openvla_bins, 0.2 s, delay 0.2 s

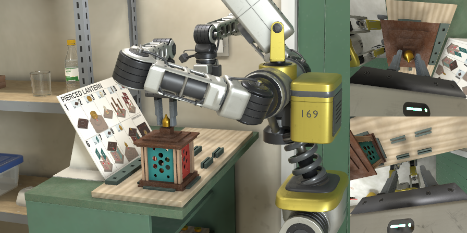R 102 -51 1816, 5 97 23, 37 -23 90, 59. L -25 14 1659, 4 97 22, -85 -8 53, 35. Base. Camera 1440, -4 -97 -23

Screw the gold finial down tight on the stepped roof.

128 128 128 128 128 128 138 128 128 128 128 130 128 0 128 128 128
